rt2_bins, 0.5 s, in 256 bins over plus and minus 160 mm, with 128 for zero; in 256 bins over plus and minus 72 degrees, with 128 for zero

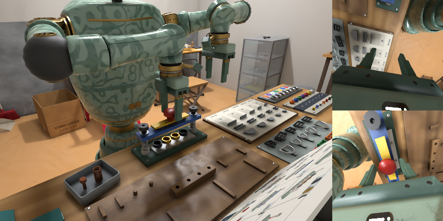R 409 -15 920, 0 0 -100, 100 -8 0, 62. L 386 219 981, 1 0 -100, -100 3 -1, 60. Base. Camera 857 -382 1199, -71 56 -43, 62 78 -2

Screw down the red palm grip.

0 127 119 174 128 128 128 111 128 128 128 128 128 128 115 128 128 128
